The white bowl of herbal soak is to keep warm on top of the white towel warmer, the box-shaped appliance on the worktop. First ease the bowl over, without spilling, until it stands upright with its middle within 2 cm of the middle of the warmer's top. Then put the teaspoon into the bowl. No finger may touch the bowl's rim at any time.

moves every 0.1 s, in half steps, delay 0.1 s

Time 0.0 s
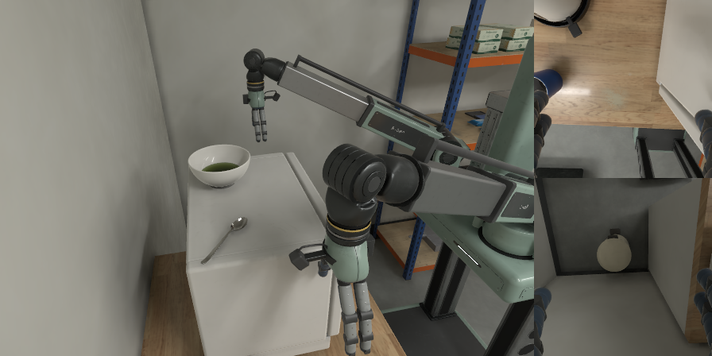C530 R488613531500600500519500402126t500425646i512574647m488574647e510562528 L525614341500600500481500598126t500575645i512426647m488426647e545562353

R500498500 L500498500
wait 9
R502492500 L502492500
R502478500e500480500 L502478500e500480500
R502462500e500464500 L502462500e500464500
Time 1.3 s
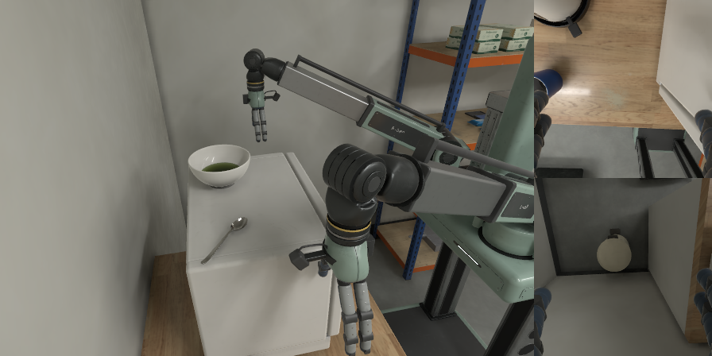C530 R488613531500600500519500402126t500425646i512574647m488574647e510562528 L525613341500600500481500598126t500575645i512426647m488426647e545562353

R500452500e500454500 L500452500e500452500
R500456500e500458500 L500456500e498456500
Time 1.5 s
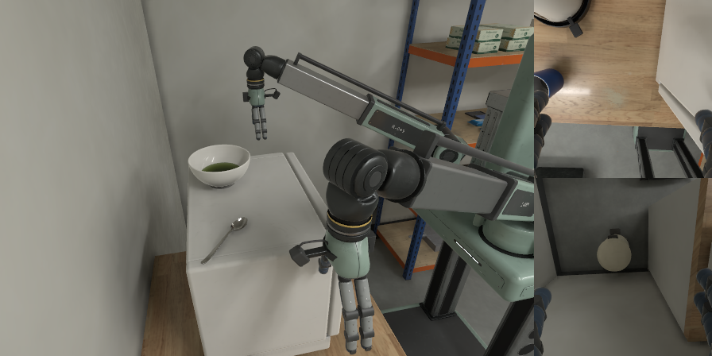C530 R488610531500600500519500402126t500425646i512574647m488574647e511559528 L525611341500600500481500598126t500575645i512426647m488426647e545560353

R500470500 L500470502
hold
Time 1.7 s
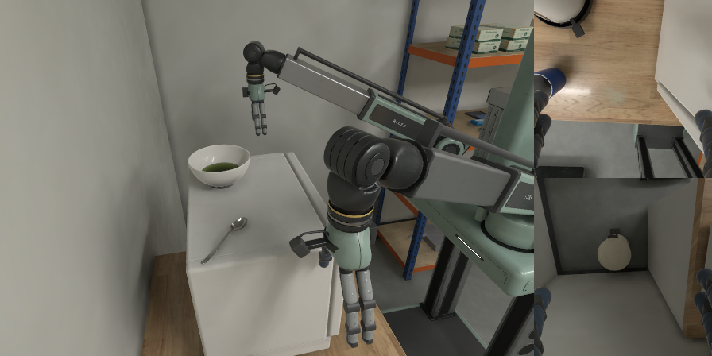C530 R488606531500600500519500402126t500425646i512574647m488574647e510556528 L525607341500600500481500598126t500575645i512426647m488426647e545556353

hold
hold
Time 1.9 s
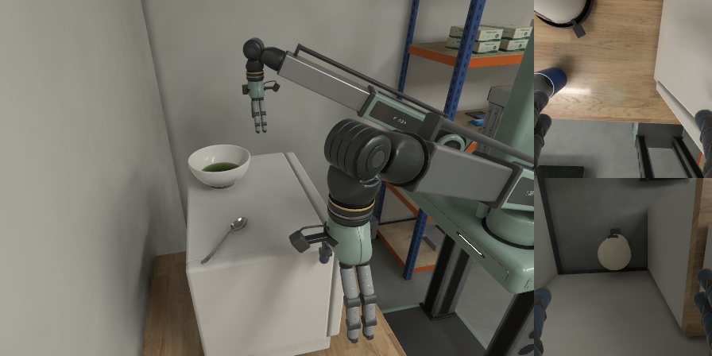C530 R488605531500600500519500402126t500425646i512574647m488574647e510554528 L525605341500600500481500598126t500575645i512426647m488426647e545554353

R502490498496506503500 L502492500498500502500t500498500i500503500m500503500
R503484495493514505500 L502488502497498505500t500498501i500502501m500502501
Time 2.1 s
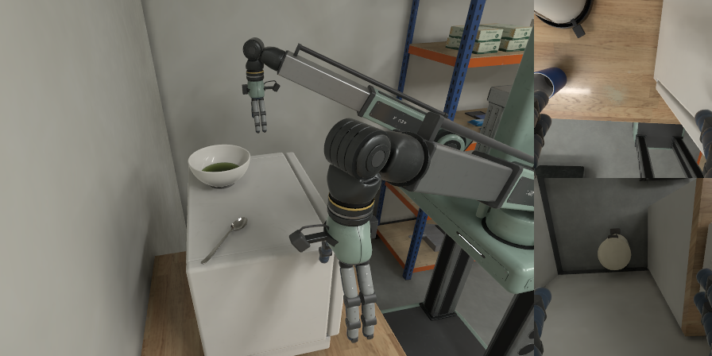C530 R488605531500600500519500402126t500425646i512574647m488574647e510554528 L525605341500600500481500598126t500575645i512426647m488426647e545554353

R506476489487532508500 L501480504495496507500t500495502i500504501m500504501
R507470483479548511500 L499474508494494511500t500490500i500510500m500510500
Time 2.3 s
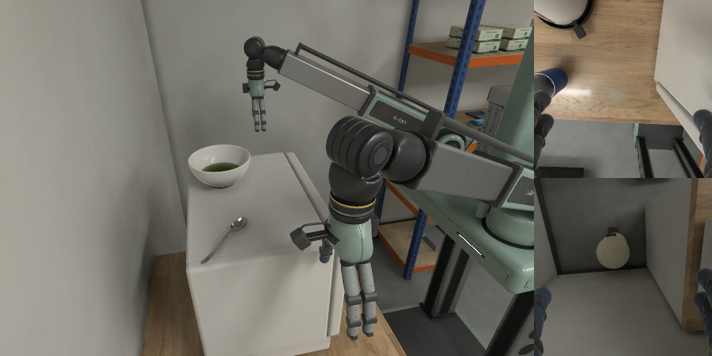C530 R488603530498600498515498401126t500425646i512574647m488574647e511553528 L525604341499600499480501598126t500573646i512428647m488428647e545554354

R506464473472558513500 L496470513490492516500t500490499i500511499m500511499
R502462463464560514500 L493466517489488518500t500492498i500509499m500509499
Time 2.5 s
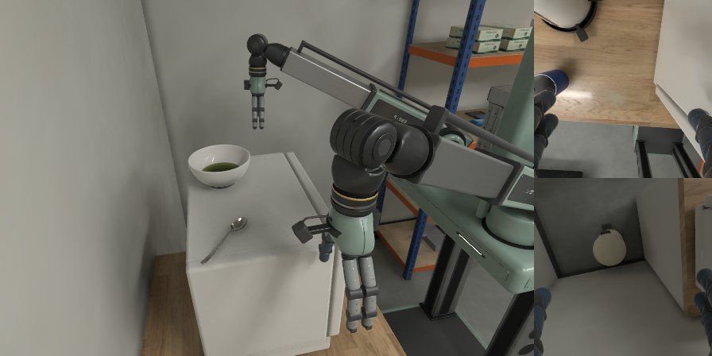C530 R488601529494600492500492400126t500425646i512574647m488574647e513551529 L525602342496600497479502598115t500567647i512435648m488435648e547552355

R498464450459558512500 L483464523487488520500t500493499i500509499m500509499
R492472438457556509500 L474464526487488520500t500494500i500509500m500509500
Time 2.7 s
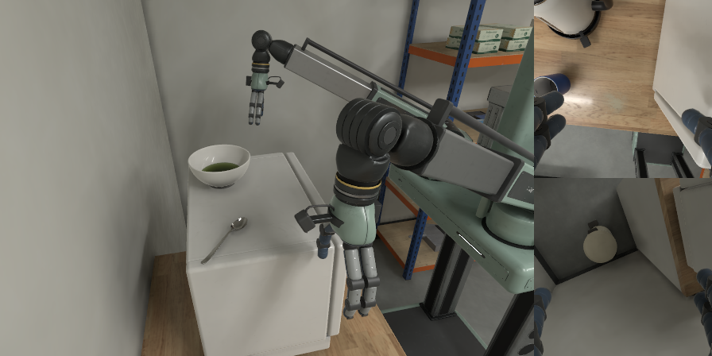C530 R489598525488598483484482403126t500425646i512574647m488574647e517550531 L524599344490599493475504597105t500562646i512440647m488440647e549550358

R487480427454554503500 L460472531487488520500t500494500i500505500m500505500
R484484422449552500500 L449476534487490518500t500493500i500510500m500510500
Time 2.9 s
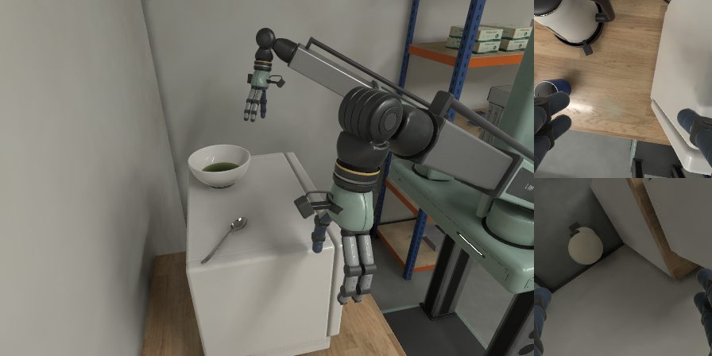C530 R488596520482595474469469410126t500425646i512574647m488574647e520549531 L522597346485598489472506596095t500558646i512446647m488446647e550548362

R481488418447550496500 L441480536488490516500t500492500i500505500m500505500
R481490418446548492500 L437484538490492516500t500492500i500509498m500509498
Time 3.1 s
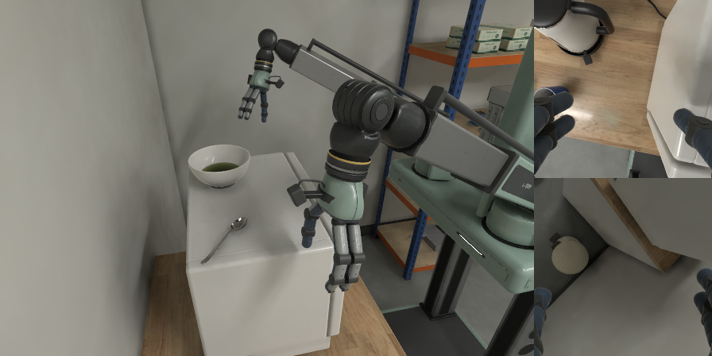C530 R486594513478590463456457421126t500425646i512574647m488574647e521550531 L517595348480597485468508594087t500554646i512450647m488450647e549547366

R479490418446546488500 L435486538490492516500t500492500i500505500m500505500
R479490418445542482500 L433490539490492516500t500493497i500510492m500510492
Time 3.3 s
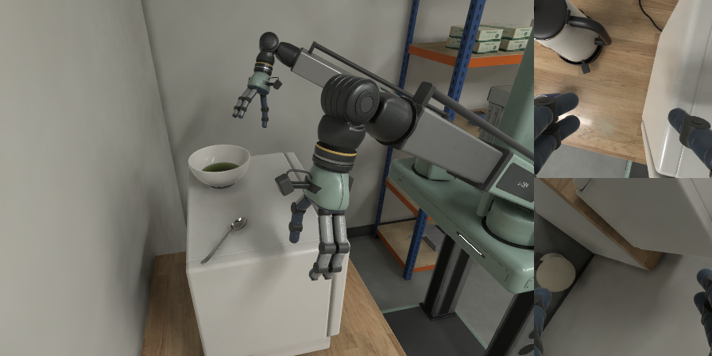C530 R484594506474585453445447435126t500425646i512574647m488574647e522552530 L512593351477595481465510593078t500549646i512454646m488454646e547547371

R479490416444538478500 L433494539490492516500t500493494i500507493m500507493
R479492416443536474500 L435498538490492516500t500493491i500510486m500510486
